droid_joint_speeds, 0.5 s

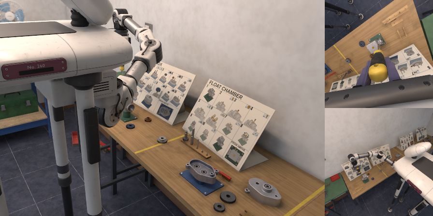R joints -20 114 -84 65 -69 112 -74, 574 460 324, -3 -13 -99, 29 95 -13, 31. Torso joints 666. Base. Camera -163 -849 753, 56 71 -43, 80 -60 6

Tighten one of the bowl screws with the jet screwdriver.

[0.02, -0.05, -0.02, 0.06, -0.02, -0.05, 0.03, 0.80, 0.000, 0.000, 0.000, 0.000]
